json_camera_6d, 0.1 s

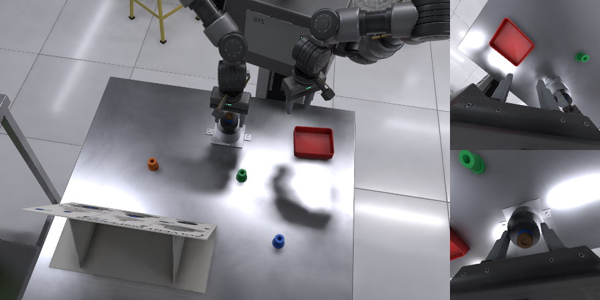R 13 -90 1420, -3 54 84, -98 -19 10, 63. L 209 -126 1339, -3 54 84, -91 34 -25, 50. Camera 1218, 2 -54 -84
{"right": {"position": [0.013, -0.090, 1.420], "rotation": [-0.216, 0.816, -0.536, -0.976, -0.195, 0.096], "gripper": 0.063}, "left": {"position": [0.209, -0.126, 1.339], "rotation": [0.417, 0.769, -0.485, -0.908, 0.338, -0.246], "gripper": 0.050}}

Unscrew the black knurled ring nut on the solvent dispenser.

{"right": {"position": [0.014, -0.090, 1.421], "rotation": [-0.233, 0.813, -0.534, -0.972, -0.209, 0.106], "gripper": 0.067}, "left": {"position": [0.209, -0.126, 1.338], "rotation": [0.417, 0.769, -0.485, -0.908, 0.338, -0.246], "gripper": 0.050}}
